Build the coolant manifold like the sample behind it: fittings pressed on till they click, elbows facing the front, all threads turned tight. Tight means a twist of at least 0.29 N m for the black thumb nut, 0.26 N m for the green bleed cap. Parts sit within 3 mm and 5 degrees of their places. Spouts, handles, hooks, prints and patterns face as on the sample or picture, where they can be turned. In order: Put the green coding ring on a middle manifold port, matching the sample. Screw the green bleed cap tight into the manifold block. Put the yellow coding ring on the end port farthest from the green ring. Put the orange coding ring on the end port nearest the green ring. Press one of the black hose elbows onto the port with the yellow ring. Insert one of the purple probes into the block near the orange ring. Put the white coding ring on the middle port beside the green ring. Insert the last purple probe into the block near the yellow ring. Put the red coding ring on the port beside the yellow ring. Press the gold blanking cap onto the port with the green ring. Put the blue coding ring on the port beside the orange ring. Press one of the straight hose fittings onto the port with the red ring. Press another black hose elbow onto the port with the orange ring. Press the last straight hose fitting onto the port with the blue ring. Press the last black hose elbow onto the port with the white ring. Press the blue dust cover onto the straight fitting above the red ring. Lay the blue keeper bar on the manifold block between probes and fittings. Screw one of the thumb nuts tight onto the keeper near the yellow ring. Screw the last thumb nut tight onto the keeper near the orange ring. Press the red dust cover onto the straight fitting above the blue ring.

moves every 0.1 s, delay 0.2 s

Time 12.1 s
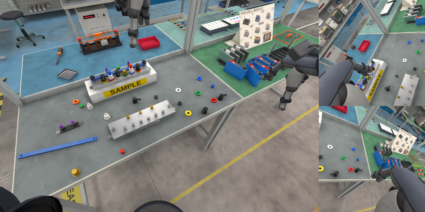C552 R585578325500600500512500599096t515488623i524605624m506606625r490540566l479539560e634570258 L489542338500600500488500401096t515512623i523394624m506394625r490460566l479461559e407518304

R498500503 L497500502 B500500491
R497500504 B510500499
R497500503 B525500501
B539500501
B549500500
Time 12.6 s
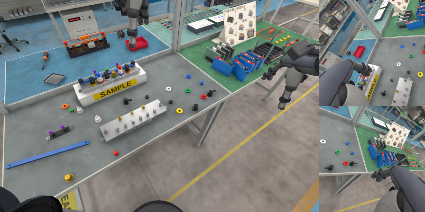C552 R585578326500600501512499599096t515488623i524605624m506606625r490540566l479539560e636571258 L489542338500600500488501401096t515512623i523394624m506394625r490460566l479461559e409518307

B555500500
L501502504 B556500500
B552500500
B543500500
B531500500
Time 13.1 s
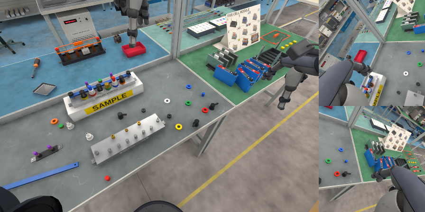C552 R584579325500600500512500599096t515488623i524605624m506606625r490540566l479539560e635570254 L489543338500600499488499401096t515512623i523394624m506394625r490460566l479461559e408518303

B517500500
B506500503
B502500514
B504500529
R498500501 L497500500 B507500544
